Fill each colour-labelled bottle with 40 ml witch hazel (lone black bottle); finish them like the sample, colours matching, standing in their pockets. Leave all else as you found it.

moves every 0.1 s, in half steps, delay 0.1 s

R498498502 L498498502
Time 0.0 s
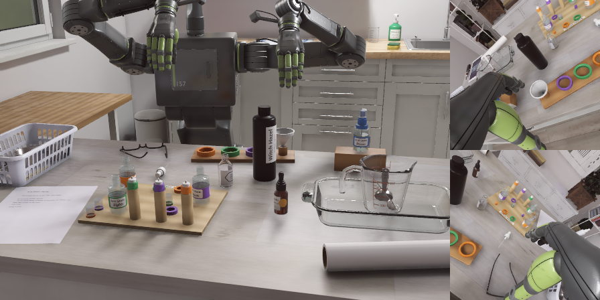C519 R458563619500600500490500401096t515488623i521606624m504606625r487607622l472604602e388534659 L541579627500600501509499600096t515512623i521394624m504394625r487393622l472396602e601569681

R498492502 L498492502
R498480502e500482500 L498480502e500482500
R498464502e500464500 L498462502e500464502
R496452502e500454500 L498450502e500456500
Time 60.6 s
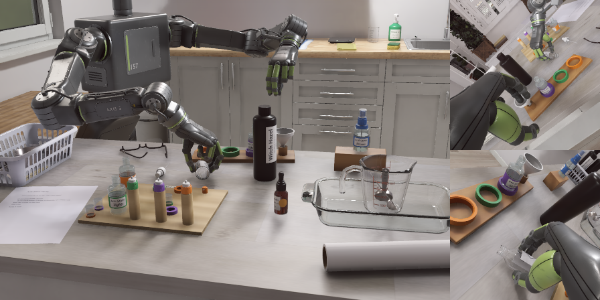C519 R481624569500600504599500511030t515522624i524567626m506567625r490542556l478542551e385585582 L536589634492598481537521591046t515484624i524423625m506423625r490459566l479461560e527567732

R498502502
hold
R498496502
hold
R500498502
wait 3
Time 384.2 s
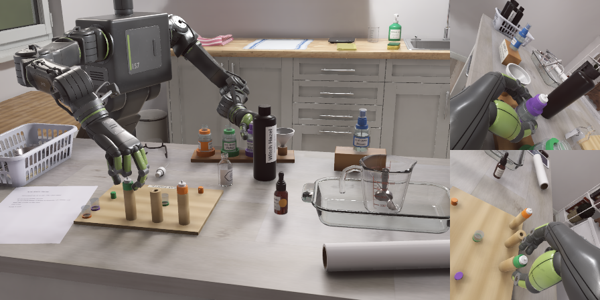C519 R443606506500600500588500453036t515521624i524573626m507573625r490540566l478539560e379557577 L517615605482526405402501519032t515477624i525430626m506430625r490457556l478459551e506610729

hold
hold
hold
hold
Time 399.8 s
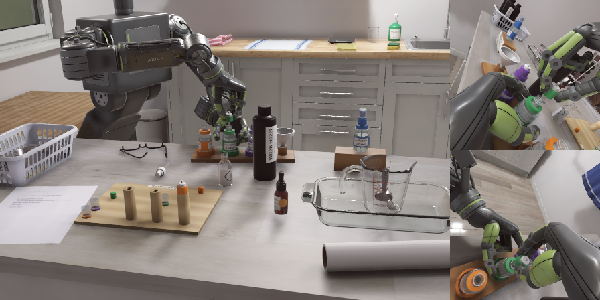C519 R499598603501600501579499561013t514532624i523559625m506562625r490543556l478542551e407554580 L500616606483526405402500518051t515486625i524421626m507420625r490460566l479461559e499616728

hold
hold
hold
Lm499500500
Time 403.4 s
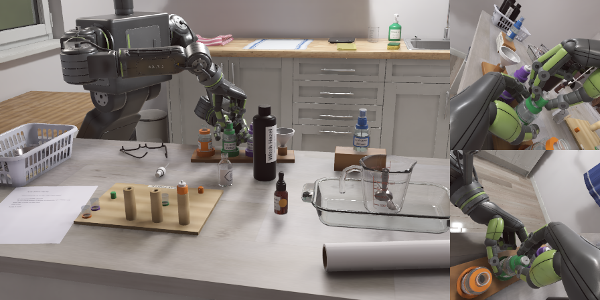C519 R499603603501600501579499561013t514532624i523559625m506562625r490543556l478542551e407557579 L500616606483526405402500518044t515483625i524424626m506425625r490460566l479461559e499616728

R498500502498528500500 Lt500495500i500506500m500505500
R499500504498548500500 Li500506500m501500500
R499500504500562500500 Lt500499500i500500499m500499500
R498500502500570498500 Lt501492498i500504499m500505498r500500499
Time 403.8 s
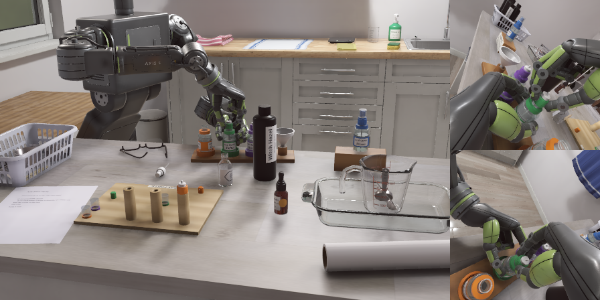C519 R499604603501600500588499548013t514532624i523559625m506561624r490543556l478542551e404553579 L500616606483526405402500518036t515479625i524428626m506428626r490460566l479461559e499616728

R499500504498574500500 Lt501483496i499509498m499510497r500500497l500500498
R500500504498578500500 Lt502477493i499513497m500513496
R500500504500580500500 Lt502478494r500500497l501500497
R500500502500588500500 Lt502478494i498512497r500500497
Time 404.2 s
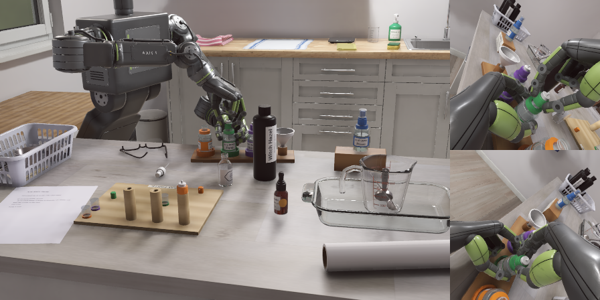C519 R499604603501600500600499490013t514532624i523559625m506561624r490543556l478542551e403549579 L500616606483526405402501518033t515477624i524430625m506428625r490460564l479461558e499616728

R500500502498598500500 Ll501499497
R500500504498604500500 Lr500500497
R500500504498604502500e591498537
R500500502498604502500 Lr500499497l500500498
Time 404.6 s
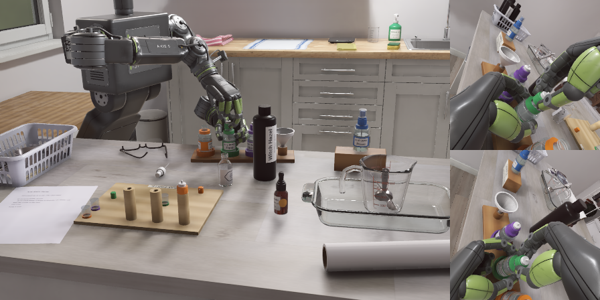C519 R499604603501600499569499428013t514532624i523559625m506561624r490543556l478542551e415548583 L500616605483526405402500518032t515476624i523430625m507428625r490460561l479460555e499616728

R500500502498604502500e589500550
R498500502498604502500e584476558
R498502502498604502500e579454567 Lr500499498l500499498
R498500502498604502500e567450570
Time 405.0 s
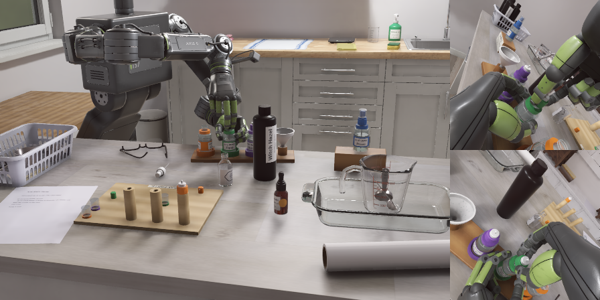C519 R499604603500600499498499400013t514532624i523559625m506561624r490543556l478542551e434546593 L500616605482526405402500518032t515476624i523430625m507429625r490459558l479460553e498616728

R498500500500604500500e563472567
R498500500500594500500e547496553 Lr499499499l500499499
R498500500500578500500e537508542
R498500500500550500500
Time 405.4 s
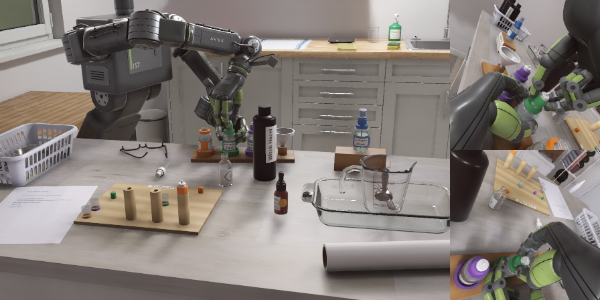C519 R499604603499600499430499429013t514532624i523559625m506561624r490543556l478542551e447539606 L500616606482525405402500518032t515477624i523430625m507429625r490459556l478459551e498616728

R498500502500520500500e510502513
hold
hold
hold
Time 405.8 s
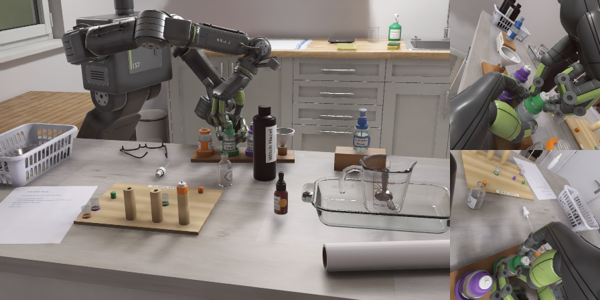C519 R500604603498600500416498447013t514532624i523559625m506561624r490543556l478542551e449539610 L500616606483526405402500518032t515477624i523430625m507429625r490458556l478458551e498616728

hold
hold
hold
Rt502516495i499492498m500492497
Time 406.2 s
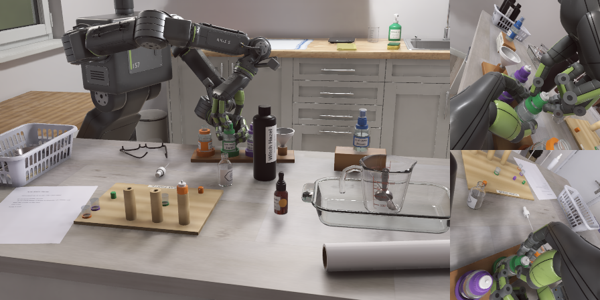C519 R500604603498600500416498446013t514532624i523559625m506561624r490543556l478542551e449539610 L500616606482526405402500518032t515477624i523430625m507429625r490458556l478458551e498616728

Rt501506498i500497499m500497499
R498500502500496500500t500499500i500501500m500501500
R498500502500490500500t500497500i499503500m500503500
R498500500500466500500t500495500i499505500m500505500
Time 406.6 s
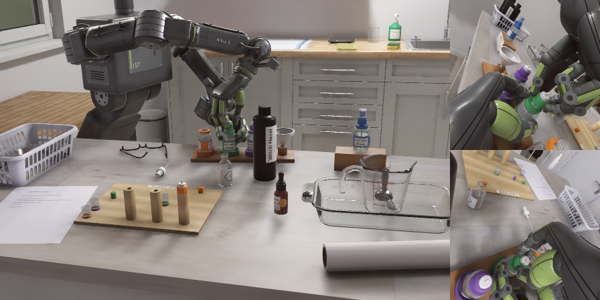C519 R500604603498600500416498446015t514531624i524560625m506562625r490543556l478542551e449539610 L500616606482526405402500518032t515477624i523430625m507429625r490458556l478458551e498616728

R498498500500438500500t500491500i500511500m500510500r500498504l500499502
R498496502500416498500t501492500m500507500r500499503l501498505
R496498502502404500500t501496500i501506500r500498507l500499504e455464465
R496498502502398500500r500500504
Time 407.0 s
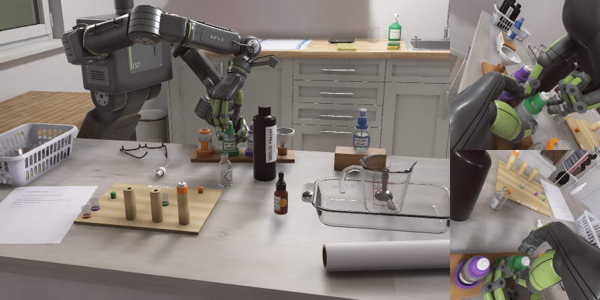C519 R500604603499600499445498416033t514522624i523570625m506571625r490542559l478540553e445535605 L500616606482525405402500518032t515477624i523430625m507429625r490458556l478458551e498616728

R496496502500398500500t500501500r500500504l500500502e438470457
R498496502500400500500m500500501r500500502
R498498502502400500500r500500502l501500502e428490452
R496498502502400500500r500500502
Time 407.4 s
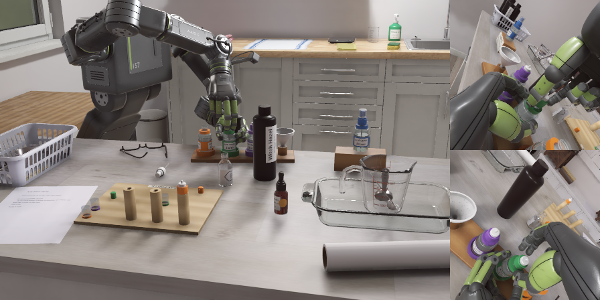C519 R499604603500600498519498402034t515522624i524571625m506572625r490541563l478540557e432529596 L500616606482526405402500518032t515477624i523430625m507429625r490458556l478458551e499616728

R496498502502400500500l500500502e418506454
R496498502502400500500r500499501l500500501
R498498502502402498500r500499501
R498498500500414498500l501499501e447506480
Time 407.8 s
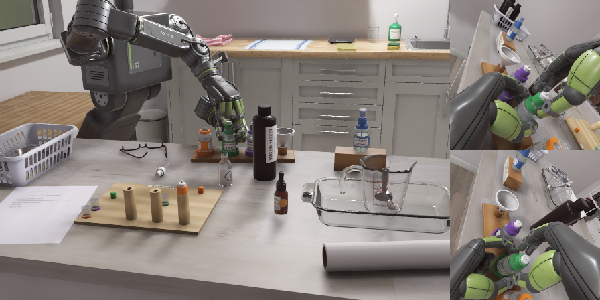C519 R499604603500600499576499434034t515522624i524571625m506572626r490541565l478540558e414530586 L500616606482526405402500518032t515477624i523430625m507429625r490458556l478458551e499616728

R498498500500430500500
R500496500502436500500
R502498500502438500500e484538484
R502496502500438498500e487566479
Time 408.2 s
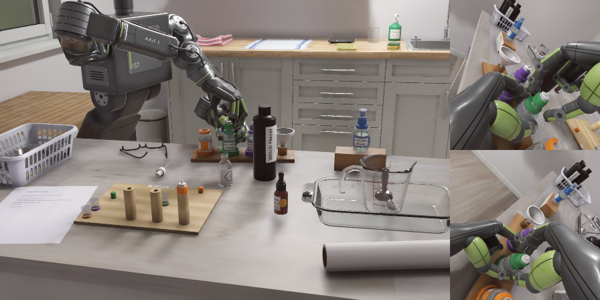C519 R499604603501600499600499490034t515522624i524571625m506572626r490540566l479539559e405532583 L500616606483526405402500518032t515477624i523430625m507429625r490458556l478458551e499616728

R500498502500438498500e494584481
R498500500500438500500e507578489
R498498502500436500500
R499496504500448500500
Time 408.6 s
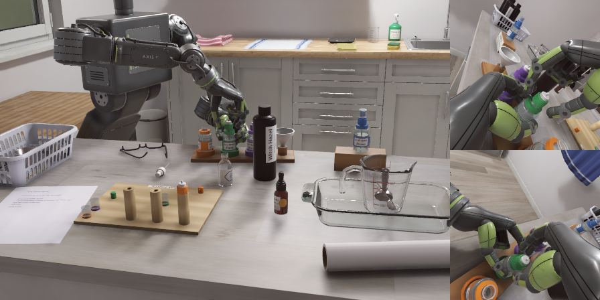C519 R499604603501600500591499541034t515522624i524571625m506572626r490540566l479539560e404547579 L500616606483526405402500518032t515477624i523430625m507429625r490458556l478458551e499616728

R500496504500474498500
hold
R498498502
hold
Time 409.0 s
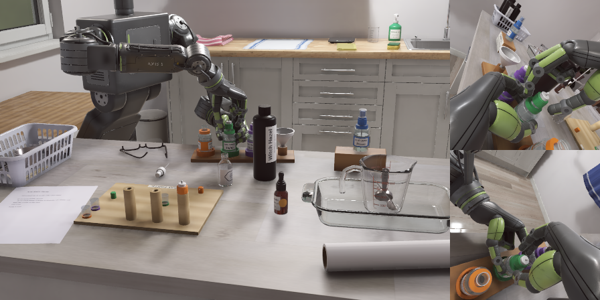C519 R499604603502600501579498561034t515522624i524571625m506572626r490540566l479539560e407551580 L500616606483526405402500518032t515477624i523430625m507429625r490458556l478458551e499616728

hold
hold
hold
hold
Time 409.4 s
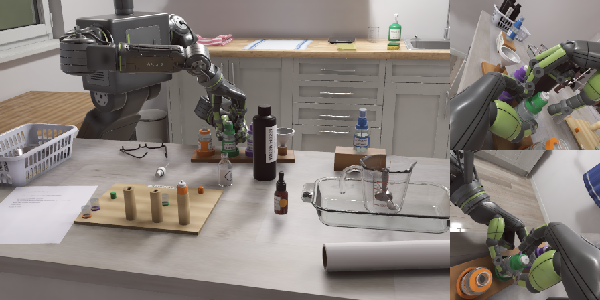C519 R499604603502600501579498561034t515522624i524571625m506572626r490540566l479539560e407551580 L500616606483526405402500518032t515477624i523430625m507429625r490458556l478458551e499616728

hold
hold
hold
hold
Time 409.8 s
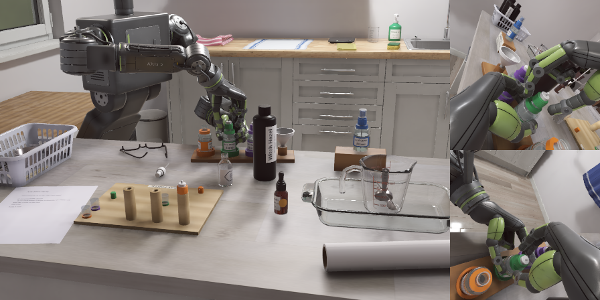C519 R499604603502600501579498561034t515522624i524571625m506572626r490540566l479539560e407551580 L500616606483526405402500518032t515477624i523430625m507429625r490458556l478458551e499616728

hold
R499498504498500502500t500504500i500495500m500494500
hold
R499498504498502502500t500504500i500494500m500494500
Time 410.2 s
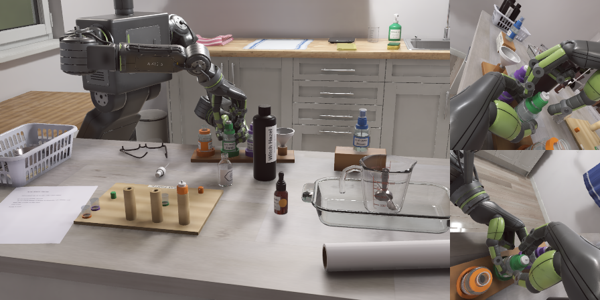C519 R499604603501600500579499561032t515523624i524571626m506571626r490540566l479539560e407551580 L500616606483526405402500518032t515477624i523430625m507429625r490458556l478458551e499616728

Rt500504501i500494500m500494500
Rt500503500i500494500m500494500
R500498504500504500500t500504500i500494500m500494500
R500498504500512500500t500505500i500494500m500499499
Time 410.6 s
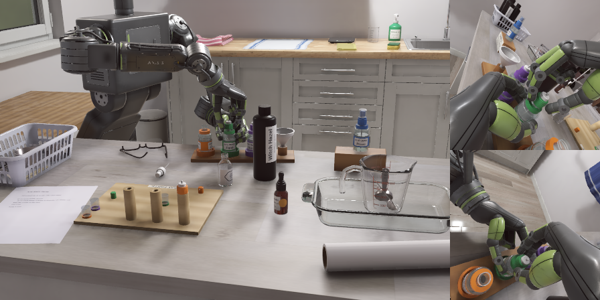C519 R499604603500600500580500560020t515528625i524563626m506563626r490540566l479539560e407550580 L500616606482526405402500518032t515477624i523430625m507429625r490458556l478458551e499616728

R498498502500526500500t500501500i500494500
R498498500498548500500t500502500i500497500m500498499
R498498502498564500500t501508498i499496498m500492498r500500499l500500499
R499498504500570500500t502515496i498494497m500490497r500500497l501500497
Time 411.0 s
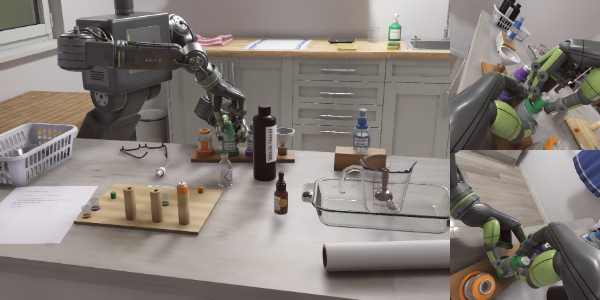C519 R499604603500600500588500548016t515529625i524559626m506563626r490540566l479539560e405548579 L500616606482526405402500518032t515477624i523430625m507429625r490458556l478458551e499616728

R499498504500572500500t502517495i498493497m500490496
R500498502500572500500t503518494i498492497m499489495r500500497l501501497
R500498502500576500500t503520493i498491496m499488495r500500497l501500497
R500498504498582500500i498490496l500500498
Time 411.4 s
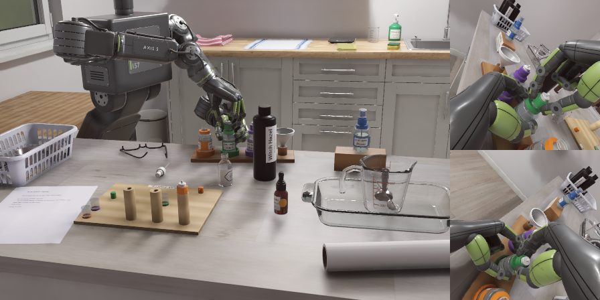C519 R499604603500600500600500491013t515531624i524558625m507561626r490540563l479539556e404541580 L500616606482526405402501518032t515477624i523430625m507429625r490458556l478458551e499616728

R500498504498588500500r500500497l500500498
R500498504500594500500t502518494r500501497l500500498
R500498502500598500500e579490535
R500498502498598500500r500501497l500501498
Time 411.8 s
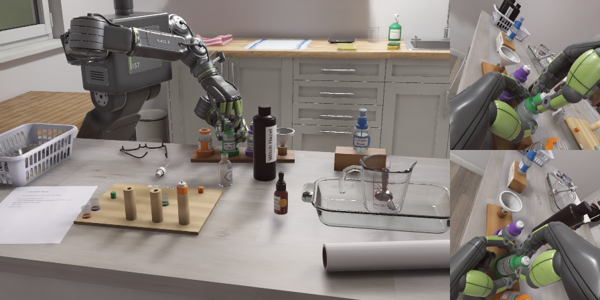C519 R499604603500600500574500432013t515532624i524558625m506561626r490540560l479539554e415539584 L500616606482526405402501518032t515477624i523430625m507429625r490458556l478458551e499616728

R500498502498598500500
R500498502500598500500e578510547
R498498500500598502500r500501499l500501499
R498498500498598502500e565492556
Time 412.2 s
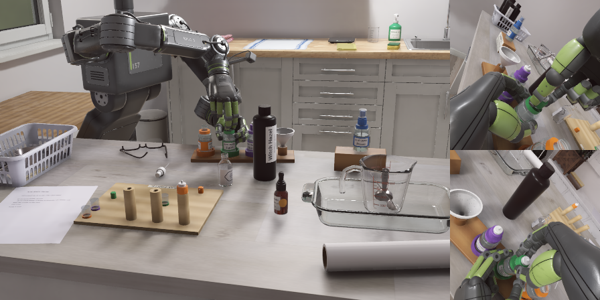C519 R499604603500600500518500402013t515532624i524558625m506561626r490541557l478540552e432539593 L500616606483526405402501518032t515477624i523430625m507429625r490458556l478458551e499616728

R498498502498598500500e559490557 Li500511498m499511497r500499500
R498498502498596500500r499501499l500501500e550506550
R498498500500584500500e541510541
R498498500500572500500e530508535
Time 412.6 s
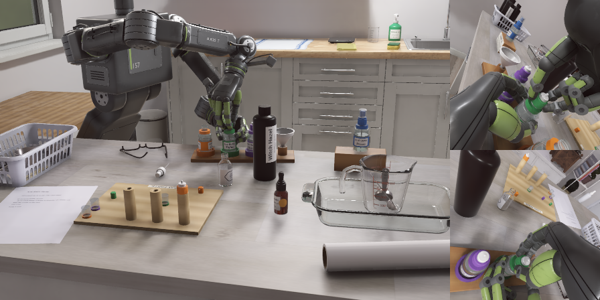C519 R499605603499600500439500421013t516531624i524558625m506561626r490542556l478541551e445539604 L500616606483526405402500518032t515477624i525431625m507429625r490457556l478458551e499616728

R498498500500544500500
hold
R496498502500502500500
hold
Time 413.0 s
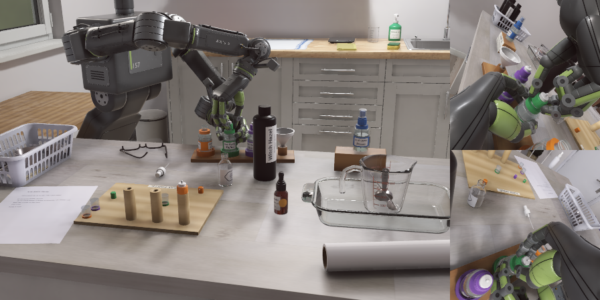C519 R500605603499600501416500446013t516531624i524558625m506561626r489542556l478542551e449541609 L500616606483525405402500518032t515477624i525430626m507429625r490457556l478458551e498616728

hold
hold
hold
hold
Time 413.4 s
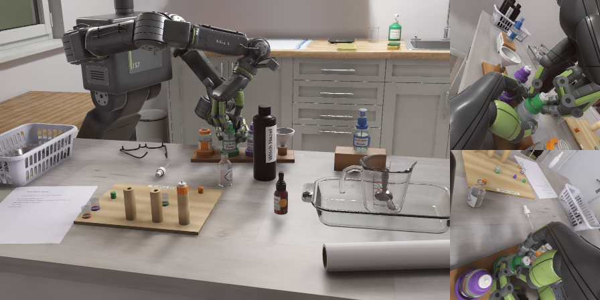C519 R499605603499600500416500446013t516531624i524558625m506561626r489542556l478542551e449541609 L500616606482525405402500518032t515477624i525431626m507429625r490457556l478458551e498616728

Rt500510497i499495498m500494497
R498498500500498500500t499500500i500499500m500499500
R498498500500496500500t500498500i500502500m500502500
R498498502500492498500t500496500i500504500m500504500
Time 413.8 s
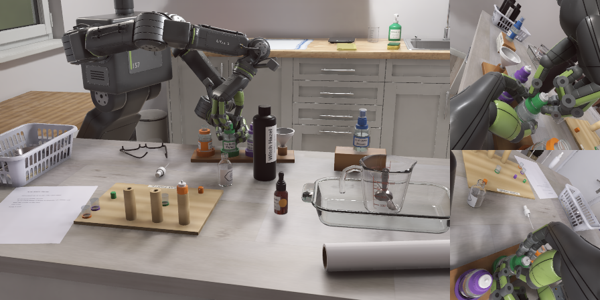C519 R499605603499600501416500446014t515530624i525558625m506562626r489542556l478542551e449541608 L500616606482525405402500518032t515477624i525430626m507429625r490457556l478458551e499616728

R498498502500468498500t500491500i500512500m500511500r500499502l500499501
R498496500500438500500t500491500i500514500m500511499r501497503l501498505e480474484
R496496500500414500500t500495500i499510500m500506499r500498506l500499503
R496498502500402500500t500499500i499503500r500499504l501498505e456464467
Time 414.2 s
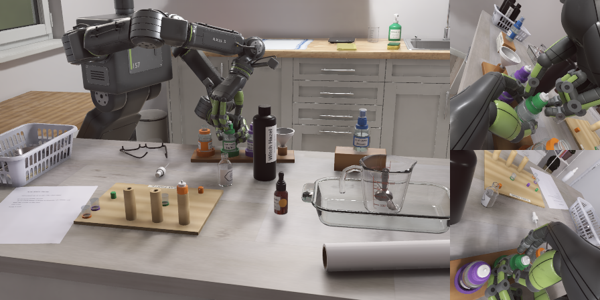C519 R500605603500600501427500432028t515524625i525566625m506569626r490542557l478541552e446537606 L500616606482525405402500518032t515477624i525430626m507429625r490457556l478458551e498616728

R498498502500398500500t500501500i499499500m500499500r500500503l501499504
R498498502500396500500m500499500r500500502 Lt503478494i498511497
R496498502502394500500r500500502e430482452
R496498502502396500500r500500502l500500502
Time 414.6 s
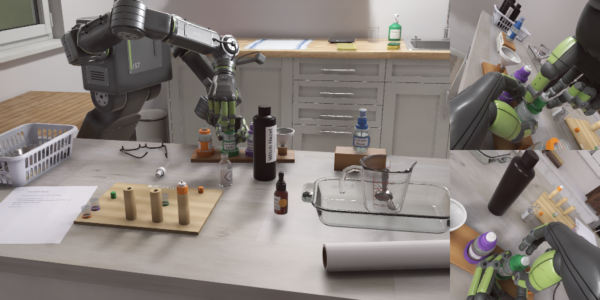C519 R500604603500600500492500400035t515522624i524572625m506572625r490540562l479539557e435531598 L500616606483526405402500518032t515477624i525430626m507429625r490457556l478458551e499616728

R496496502500396500500r500500502e420498451
R496498502500396500500r500500502
R498498502502398500500
R498500502502400500500e434508474
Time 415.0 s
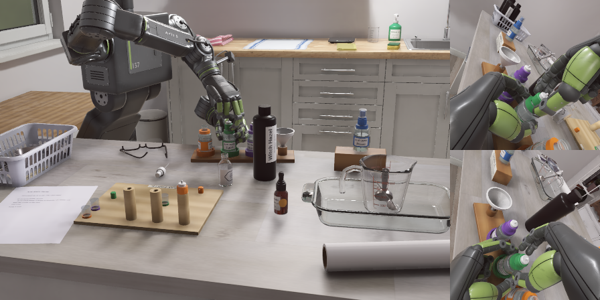C519 R499604603499600499572500431034t515522624i524572625m506572625r490540565l478539560e417530587 L500616606482526405402500518032t515477624i524430626m506429625r490457556l478458551e498616728

R498498500502414500500
R500496500502430498500
R500496500500460498500
R500498500500486498500e500500500
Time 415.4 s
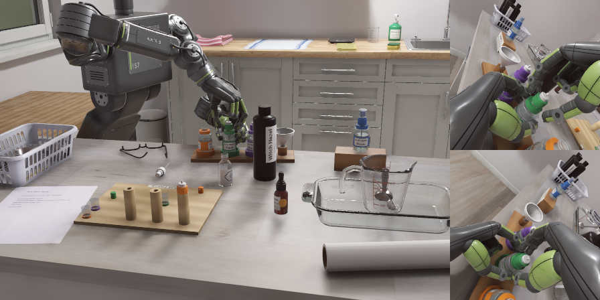C519 R499604603500600500599500489034t515522624i524572625m506572625r490540566l478539560e406532583 L500616606483526405402500518032t515477624i524430626m506429625r490457556l478458551e499616728

R500498502500498500500
hold
hold
hold
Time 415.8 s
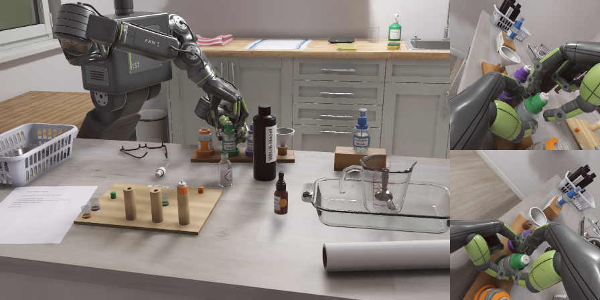C519 R499604603501600500600499496034t515522624i524572625m506572625r490540566l478539560e406532583 L500616606483526405402500518032t515477624i524430626m506429625r490457556l478458551e499616728

hold
hold
hold
hold
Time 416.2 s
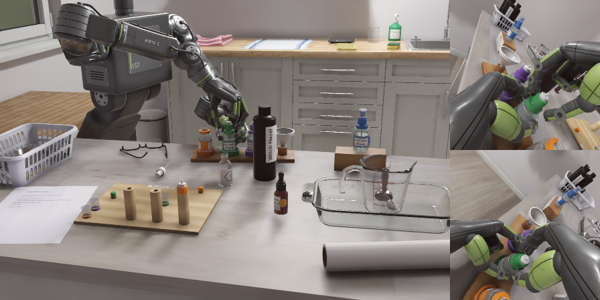C519 R499604603501600500600499495034t515522624i524572625m506572625r490540566l478539560e406532583 L500616606483526405402500518032t515477624i524430626m506429625r490457556l478458551e498616728

hold
hold
hold
Rt500505500i500495500m500495500
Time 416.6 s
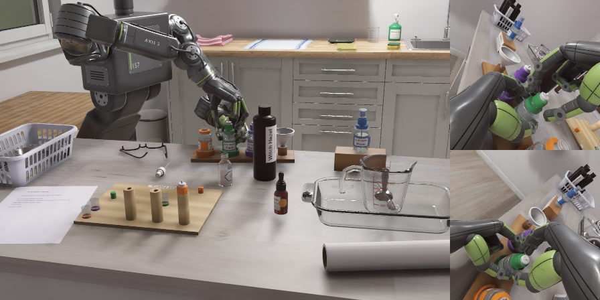C519 R499604603501600499600499495034t515522624i524572625m506572625r490540566l478539560e406532583 L500616606483526405402500518032t515477624i524430626m506429625r490457556l478458551e498616728

R500498504
R500498504500502500500t500505500i500495500m500495500
R500498502t500505500i500495500m500495500
Ri500495500m500495500
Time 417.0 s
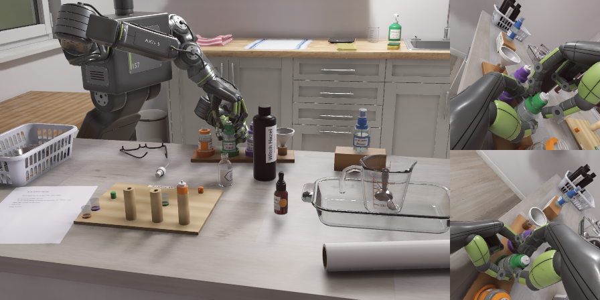C519 R499604603500600500600499495025t515527624i524567625m506567625r490540566l478539560e406532583 L500616606483526405402500518032t515477624i524430626m506429625r490457556l478458551e498616728

R498498502500504500500t499504500i500495500m500495500
R499498504500512500500t499504500i500495500m500495500
R500498504500526500500t499500500i500495500m500499500
R500498504500546502500t501507498i499497499m500497498l501500499
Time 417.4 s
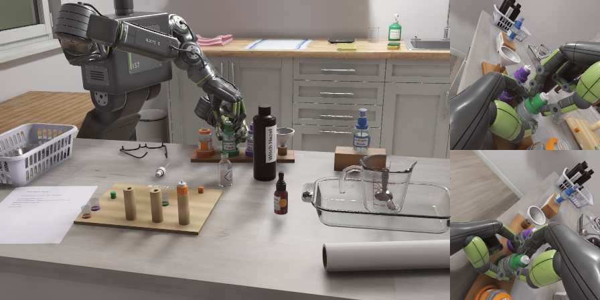C519 R499605603500600500600500492017t515530625i524562626m506563626r490540566l478539560e406532583 L500616606483526405402500518032t515477624i524430626m506429625r490457556l478458551e498616728

R498498502498566502500t503515495i499495498m500494497r500500498l501500497
R500500502498584500500t504522493i498493497m500490496r500500497e554482526
R500498502498594498500t503517495m500492497
R500498502498600500500t502513496i499494498m499493497r500500497l501500497
